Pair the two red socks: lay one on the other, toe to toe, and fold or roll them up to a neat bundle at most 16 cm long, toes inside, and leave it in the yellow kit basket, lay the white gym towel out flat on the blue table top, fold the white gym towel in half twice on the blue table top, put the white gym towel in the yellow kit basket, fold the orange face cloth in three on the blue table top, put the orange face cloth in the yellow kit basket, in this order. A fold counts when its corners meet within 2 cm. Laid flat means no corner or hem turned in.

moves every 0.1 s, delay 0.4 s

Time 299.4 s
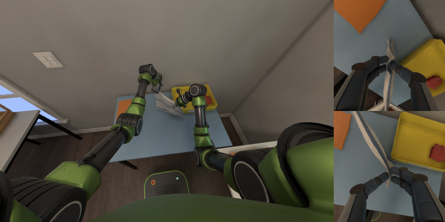C556 R525660372494591542590487541002t500491643i512510645m488510645e552650281 L485660409500600500567500574001t500508645i512490646m488489647e458618311 E492556

hold
R499499498 L500499497
hold
hold
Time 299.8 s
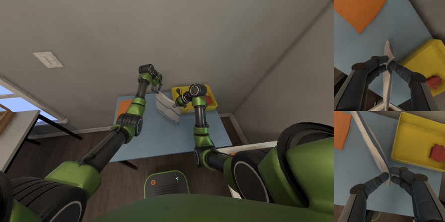C556 R525660373494591542590487541002t500491643i512510645m488510645e552650282 L485660409500600500567500574001t500508645i512490646m488489647e458618311 E492556

hold
L499499499
hold
hold
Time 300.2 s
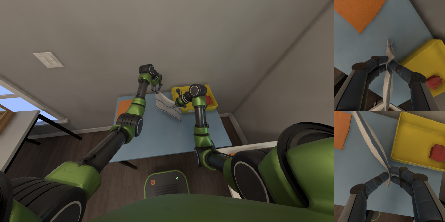C556 R525660372494591542590487541002t500491643i512510645m488510645e552650281 L485660408500600500567500574001t500508645i512490646m488489647e458618311 E492556

hold
hold
hold
hold
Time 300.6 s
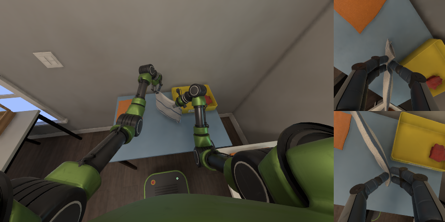C556 R525660372494591542590487541002t500491643i512510645m488510645e552650281 L485660408500600500567500574001t500508645i512490646m488489647e458618311 E492556

hold
hold
hold
hold
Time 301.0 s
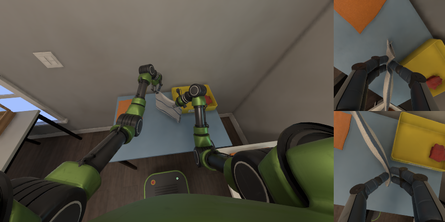C556 R525660372494591542590487541002t500491643i512510645m488510645e552650281 L485660408500600500567500574001t500508645i512490646m488489647e458618311 E492556

R492505491497500499500 L492505490
R483511482494500499500 L484512481
R476518474491500498500 L476518473
R472520471490500498500 L473520470
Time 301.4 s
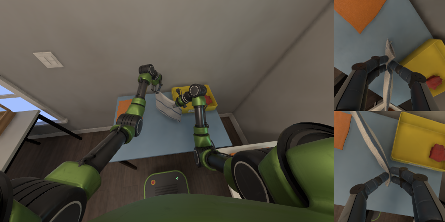C556 R525660372494591542590487541002t500491643i512510645m488510645e552650281 L485660408500600500567500574001t500508645i512490646m488489647e458618311 E492556

R472523470489500498500m500494498 L472522469
R471525469490500499500 L472525469
R472529468491500499500 L471529468
R471532468493500499500 L471532467
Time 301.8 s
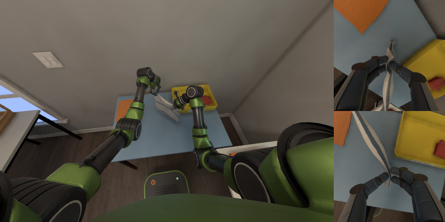C556 R520663368495593536590489541002t500491643i512510645m488510645e550650279 L480664404500600500567500574001t500508645i512490646m488489647e455624306 E492556

R471534467493500499500 L471534466
R471534467494500500500 L471534466
R471534467494500500500 L471534467
R471534468494500500500 L472534467
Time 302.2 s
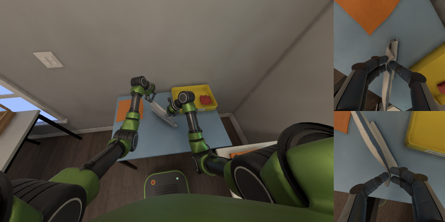C556 R511672358497597525590492542002t500491643i512510645m488510645e549652275 L471672394500600501567499574001t500508645i512490646m488489647e451634296 E492556

R471535468494500500500 L471535467499499501500
R471535468494500500500 L471535467
R472535467494500499500 L471535467
R472534467493500499500 L472534467500500500500
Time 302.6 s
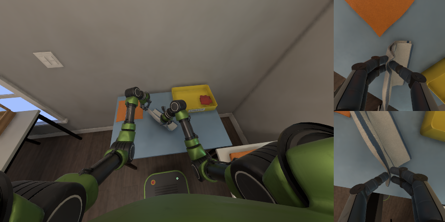C556 R499686345498599516590495543002t500491643i512510645m488510645e549653266 L460686381500600501567499574001t500508645i512490646m488489647e446644281 E492556

R471534467493500500500 L472534466
R472534468494500500500 L472534467
R474532470495499500500 L474532470
R477529473496500500500 L477529473
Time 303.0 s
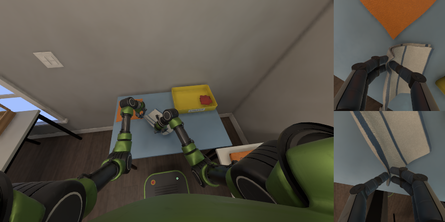C556 R489698335500600509590497543002t500491643i512510645m488510645e548654263 L449698370500600500567500574001t500508645i512490646m488489647e443649270 E492556

R480525476 L480525476
R482523479 L482523478
R484521481 L484521480
R486519483 L486519482
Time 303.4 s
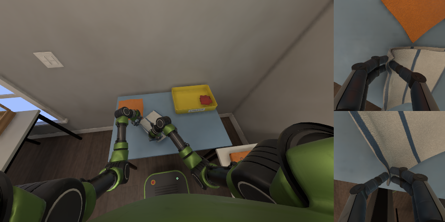C556 R480710324501600502590499543002t500491643i512510645m488510645e547654262 L440710360500600500567500574001t500508645i512490646m488489647e442652261 E492556

R490512488 L490512488
R495506493 L495506493
hold
R501500499
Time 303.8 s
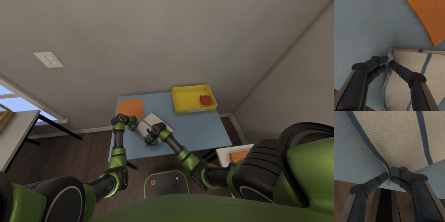C556 R474717318501600500590499543002t500491643i512509645m488510645e547654261 L434717353500600500567500574001t500508645i512490646m488489647e441653256 E492556

hold
hold
hold
hold
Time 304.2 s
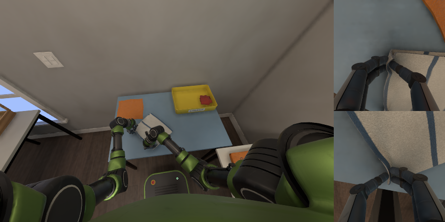C556 R471720315500600500590500543002t500491643i512509645m488510645e547654261 L432720351500600500567500574001t500508645i512490646m488489647e441653255 E492556

L501499500
R501499500
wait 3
R498499497 L499499497t500488495m500511496
R496499494t500500499i500501500m500500499 L497498495t500496497i500502498m500504497
R495498493t500488502i500512502m500511502 L495498493t500511500i500490500m500491499
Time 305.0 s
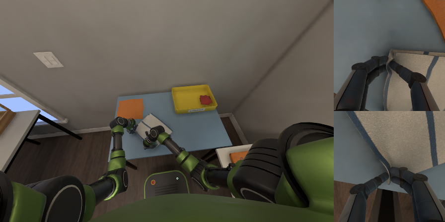C556 R471720315500600500590500543002t500491643i512509645m488510645e547654261 L432720351500600500567500574001t500508645i512490646m488489647e441653255 E492556

R495498492t500480503i500520502m500519502 L494497492t500522501i500481501m500482500
R494498492t500480503i500519502m500518502 L494497492t500524501i500480501m500480500
R494498492t500487501 L494497492t500516500i500487500m500486500
R494498492i500505500m500505500 L494498492t500506500i500495500m500494500
R495497493 L495498492t500501500
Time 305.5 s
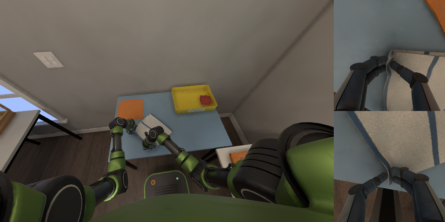C556 R470720313500600500590500543020t500481644i512518646m488518646e547654260 L430720349500600500567500574016t500516645i512483646m488483646e441653253 E492556

R495497492 L495498493
R495498493 L495497493
hold
R498499497
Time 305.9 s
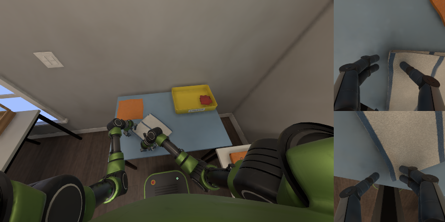C556 R468719311500600500590500543044t500469646i512530647m488529647e547654260 L428719347500600500567500574044t500532646i512470646m488470646e441654252 E492556

hold
hold
hold
R501486499 L500486499
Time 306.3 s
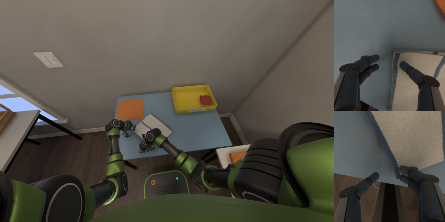C556 R466719309500600500590500543044t500468645i512530647m488530647e547654260 L427719345500600500567500574044t500532646i512470647m488470647e442654250 E492556

R501472499 L500472499
R501462500 L500462499
R501463499 L501462498
R501474499 L501474498
L501486499
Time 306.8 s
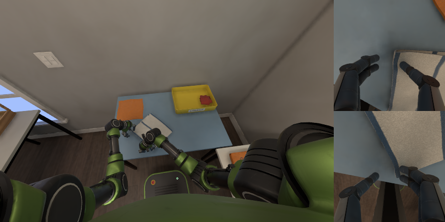C556 R466717309500600500590500543044t500468645i512530647m488530647e547654260 L426716345500600500567500574044t500532646i512470647m488470647e442654250 E492556

hold
hold
R500499500
hold
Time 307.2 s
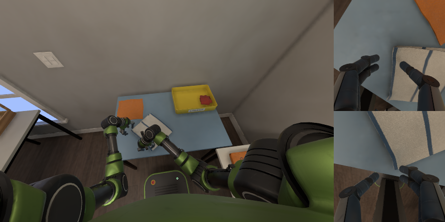C556 R466706309500600501590500543044t500468645i512530647m488530647e547654259 L426705345500600500567500574044t500532646i512470647m488470647e442654250 E492556

B503497500
B510490500
B521479501
B531469501
B539462501
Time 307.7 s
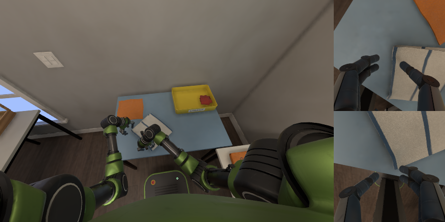C556 R466705309500600500590500543044t500468645i512530647m488530647e547654260 L426705345500600500567500574044t500532646i512470647m488470647e442654250 E492556

B541460501
R501500501 B540461501
B535466501
B527474500
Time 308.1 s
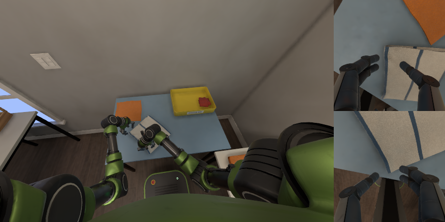C555 R467705311501600501590499543044t500468645i512530647m488530647e549654262 L428705346500600500567500574044t500532646i512470647m488470647e444654252 E492556

B515485500
hold
hold
hold
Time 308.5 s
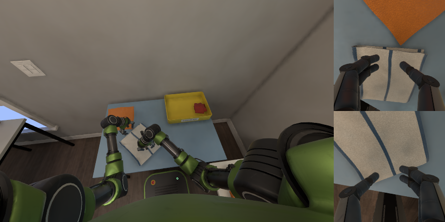C556 R465705308500600500590500543044t500468645i512530647m488530647e545654258 L426705344500600499567501574044t500532646i512470647m488470647e440654248 E492556

hold
hold
hold
hold
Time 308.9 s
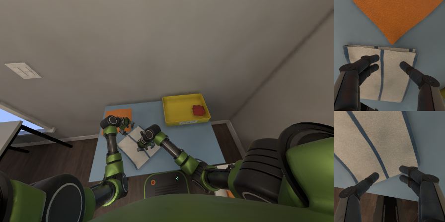C556 R466705308500600500590500543044t500468645i512530647m488530647e546654259 L426705344500600500567500574044t500532646i512470647m488470647e441654249 E492556

hold
hold
hold
hold
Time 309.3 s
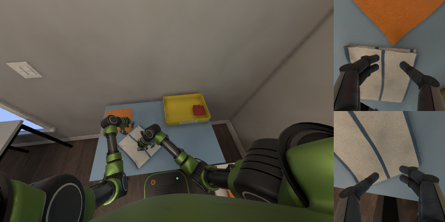C556 R466705309500600500590500543044t500468645i512530647m488530647e546654259 L426705345500600499567500574044t500532646i512470647m488470647e441654249 E492556

hold
hold
R501496499e500496500 L501496499e500496500
R501489499e500489500 L501488499e500489500
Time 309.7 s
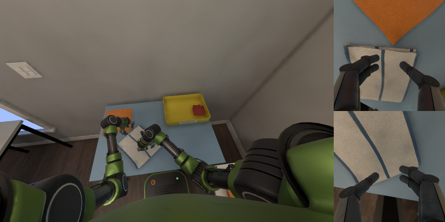C556 R466705309500600500590500543044t500468645i512530647m488530647e547654260 L427705345500600500567500574044t500532646i512470647m488470647e442654250 E492556

R501479499e500481500 L501479499e500481501
R501471499e499476501 L501471499e500476501
R500469499e499474501 L500469499e500474501
R500470499e499474501 L500470499e500474501
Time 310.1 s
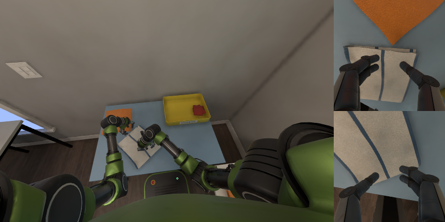C556 R466705309500600500590500543044t500468645i512530647m488530647e547654259 L426705345500600500567500574044t500532646i512470647m488470647e442654250 E492556

R501472499e499474501 L500472499e500474501
R501474499e500474500 L501473499e500474501
R501476499e500474500 L501475499e500474501
R501481499e500475500 L501481499e500475500
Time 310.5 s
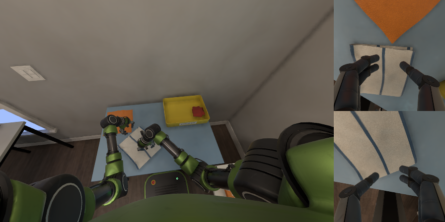C556 R466704309500600500590500543044t500468645i512530647m488530647e547654260 L427704345500600500567500574044t500532646i512470647m488470647e442654250 E492556

L501489499
hold
hold
hold
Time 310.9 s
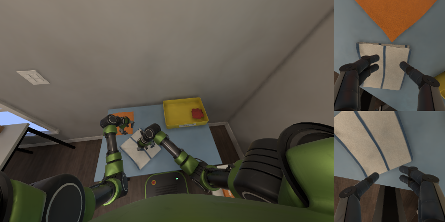C556 R466704309500600500590500543044t500468645i512530647m488530647e547654260 L426703345500600500567500574044t500532646i512470647m488470647e442654250 E492556

R499503505500506500500i500501500m500501500 L501504491500509500500t500501500i500499500m500499500
R497509511500513500500 L502509481500519500500
R495516519500523500500 L503517469500531500500
R493521524500529500500 L503521462500539500500
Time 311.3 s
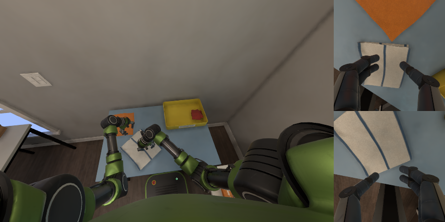C556 R466705309500600500590500543044t500468645i512530647m488530647e547654260 L426705345500600499567500574044t500532646i512470647m488470647e442654250 E492556

R492525528500533500500 L503525458500544500500
R492527529501534500500 L504527456500547500500
R492530530501535500500 L504530455500548500500
R492533530501535500500 L504533454500548500500
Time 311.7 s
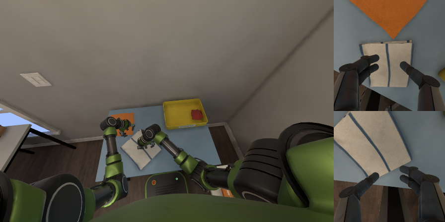C556 R465709314501600500596500527045t500468645i512531647m488530647e545654261 L427709338500600500583501556046t500532646i512470647m488469647e442654246 E492556

R491538531501535500500 L504538453500548501500
R492540530501533500500 L504541455500546501500
R493537525501528500500 L504538461499539500500
R495529519501522500500 L503530470499531500500
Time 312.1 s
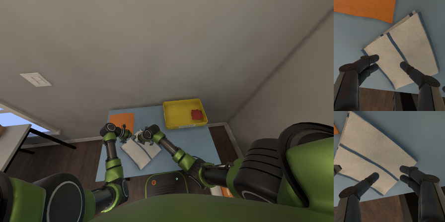C556 R462717323501600499600499492045t500468645i512531647m488531647e543653263 L428717325499600500599501511046t500532646i512469647m488469647e443655243 E492556

R497518511502514501500 L503517482499519500500
L502507491
hold
hold
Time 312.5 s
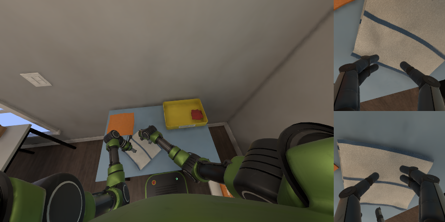C556 R459732334501600498587498451045t500468645i512531647m488531647e534651271 L429732309499600501589501454046t500532646i512469647m488469647e445655238 E492556

R501499499500500500500
hold
R501503500 L500504500
R501511500500500499500 L501511500
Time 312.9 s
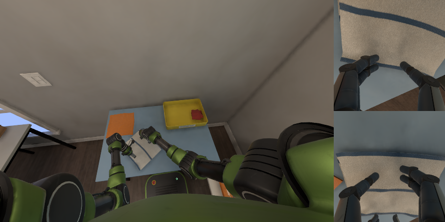C556 R458735336500600500582500443045t500468645i512531647m488531647e533650272 L429735305499600501582501443046t500532646i512469647m488469647e446655238 E492556

R501517500 L501517500
R501520500 L501520500
R501517499 L500517499
R501510499500500500500
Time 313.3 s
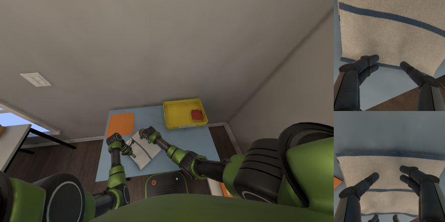C556 R458735336500600499582499443045t500468645i512531647m488531647e533650272 L429736305499600500583501444046t500532646i512469647m488469647e446655238 E492556

hold
Rt500499500 L501503499t500499500
Lt500499500i500499500
hold
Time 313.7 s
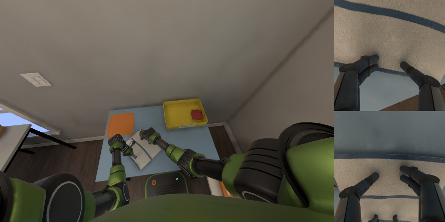C556 R458742336501600499582499444045t500468645i512531647m488531647e531649274 L429742305499600500583501444046t500532646i512470647m488469646e445655240 E492556

Rt500503500i500496500m500496500 Lt500496500i500503500m500504500
Rt500504500i500495500m500495500 Lt500495500i500504500
R501503499
Rt500505500i500495500m500495500 Lt500495500i500504500m500504500
Ri500495500m500495500 Lt500501500i500504500m500504500
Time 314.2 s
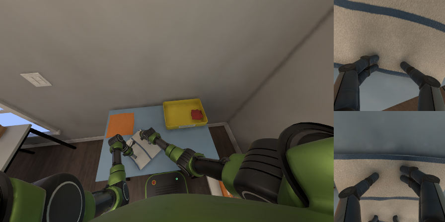C556 R458742337501600500583499444045t500469645i512531647m488531647e530649275 L429742306499600500583501444046t500533645i512470646m488469646e444655241 E492556

Rt500505500i500495500m500495500 Lt500501500i500504500
R502503498t500505500i500495500m500494500 Li500499500m500504500
Rt500505500i500494500 Lm500504500
Rt500505500m500494500 Lm500504500
Rt500505500i500494500m500494500 Lt500498500i500501500m500501500
Rt500505500i500494500m500493500 Lt500493499i500505500m500505499
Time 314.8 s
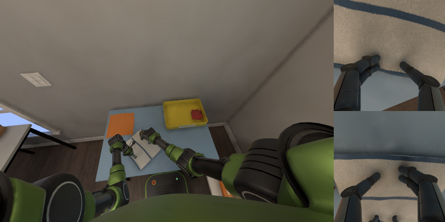C556 R458742337501600500583499444037t500473645i512527647m488527647e530649275 L428742306499600501583501444042t500532645i512472646m488472646e444655241 E492556

Rt500506499i500494499m500493499 Lt500488497i500509498m500508498
Ri500493499m500493499 Lt500486497i500510498m500510498
Rt500506499m500493499 Lt500488497i500510498m500510498
Rt500505500i500494500m500493499 Lt500492498i500508499m500508499
Lt500493499i500507499m500508499
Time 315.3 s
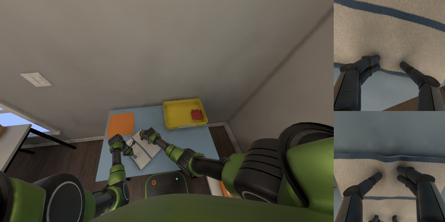C556 R458742337501600500583499444031t500476646i512524647m488524648e530649275 L428742306499600501583501444041t500531645i512472646m488473646e444655241 E492556

Rt500505500i500495500m500494500 L501501498500500500500i500506499m500507499
Rt500500499i500494500 Lt500495499i500506499m500507499
Ri500494500m500494500 Lt500495499i500506499m500507499
Ri500493499m500493499 Lt500495499
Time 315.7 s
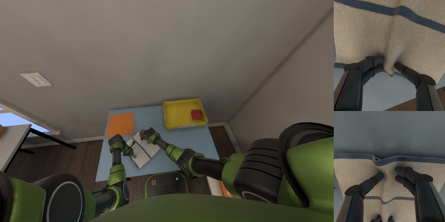C556 R458742337501600499583499444021t500480646i512519647m488518647e530649275 L429743306499600501583501444018t500517642i512482644m488482644e444655241 E492556

Ri500498499m500493499 Lt500495499i500505500m500506499
Rt500499500m500493499 Lt500494498i500506499m500506498
Rt500501500i500497499m500497499
Rt500506498i500493498m500494497 Lm500507498
Rt500511497i500489497m500491496
Rt500512496i500489496m500490496
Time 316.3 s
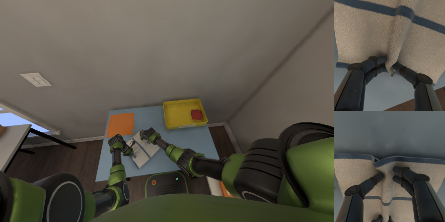C556 R458742337502600499582498444018t500479645i512516647m488513647e530649275 L428743306499600501583502444011t500514642i512486645m488486645e444655241 E492556

hold
Rm500490497 Li500506498
Ri500494498
hold
hold
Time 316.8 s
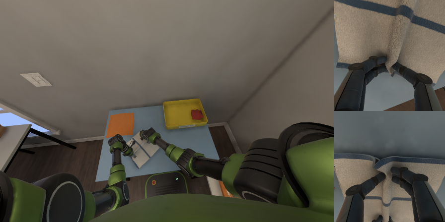C556 R458742337501600499582499444009t500484644i512510645m488511646e530649275 L428743306499600501583502444010t500514642i512487645m488488645e444655241 E492556

hold
Ri500494498
hold
hold
Rt500508497
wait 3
R501501499 L501500499
hold
hold
R501500499 L501499498
Lt500494498
hold
L501500499
hold
hold
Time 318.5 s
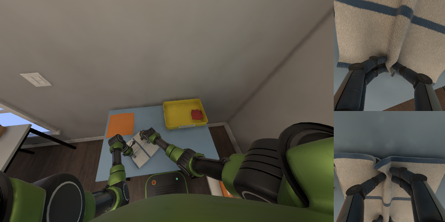C556 R458742336501600499583498444008t500484643i512508645m488510646e530649275 L429742306499600501583501444009t500514642i512487645m488488645e445655241 E492556

R500488503 L500487503505499500500i500506498
R498474509500500501500 L498474507509499501500
R495460517 L496460514514497501500
R493453522 L495454519515496501500t500494499
R491452528 L494452524514494500500i500507498m500505499
R489453533t500508498 L493454529513492500500
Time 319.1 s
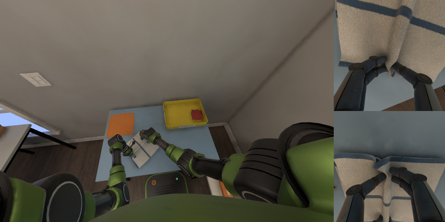C556 R458739337501600499583499444007t500485643i512508645m488510646e531649274 L429739307499600505583504444008t500513642i512487645m488489644e446655238 E492556

R488455538 L492456532512490499500t500494498i500508498
R488457538500500500500 L492458533511490499500t500493498m500506498
R489462534t500508497i500494498m500490496 L492462529509491499500i500509497
R491468528 L494468524508493499500m500507498
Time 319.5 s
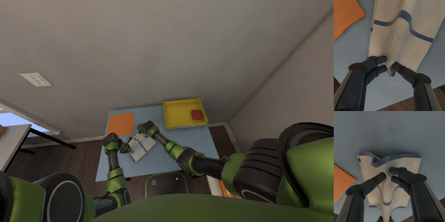C556 R455725345500600499582499443007t500485643i512508645m488510646e530648276 L427725314498598520586512450008t500513643i512486645m488489645e447655234 E492556

R495479517 L497480515t500492497
R498489508 L499490506i500509497
hold
Li500510497
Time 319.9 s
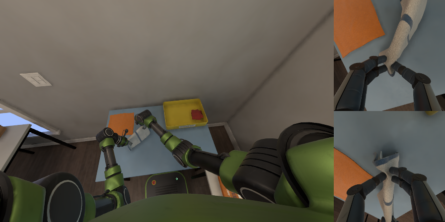C556 R452711357500600499582499443007t500485643i512508645m488510647e525644284 L424711325496595531591516462007t500512643i512487646m488490645e447655235 E492556

L501499499
Lm500507497
hold
hold
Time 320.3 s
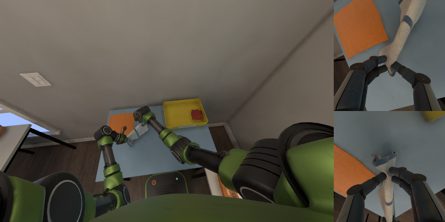C556 R450707361500600499583499444007t500485643i512508645m488510647e523642288 L423707328496594534592517464007t500512643i512487646m488490645e446655237 E492556

hold
hold
hold
hold
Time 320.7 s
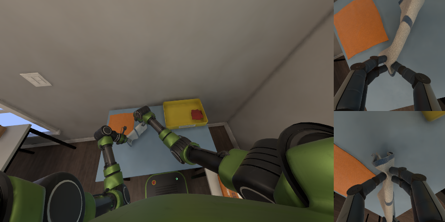C556 R450708361500600499583499443007t500485643i512508645m488510647e523641288 L423707328496594534592517464007t500512643i512487647m488490645e446655237 E492556

R510506492 L510506492497499500500
R519512484501500501500 L519512485494499499500
R528518477 L528518479491500499500
R532520474 L532520476489500498500
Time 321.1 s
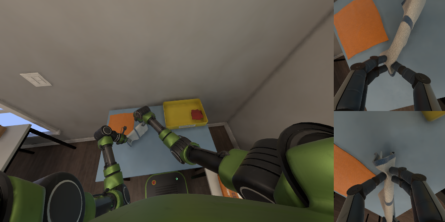C556 R450708361500600499582499443007t500485643i512508645m488510647e523641288 L423707328496594534592517464007t500512643i512487647m488490645e446655237 E492556

R534522473 L533522474489500498500
R534524473 L534523473489499498500
R535525471 L535525472489500498500
R537526470 L537525471490500498500
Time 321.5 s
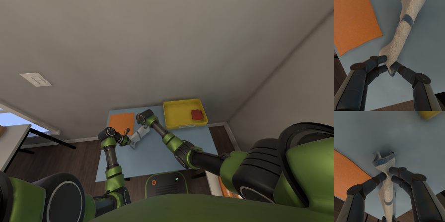C556 R456712356500600500582500443007t500485643i512508645m488510647e528645283 L429712323496596527592514464007t500512643i512487647m488490645e447655234 E492556

R538526469 L538526470490500498500
R538526469 L537525470491500499500
R535525471 L534525472492500499500
R530524474 L530523475493500499500
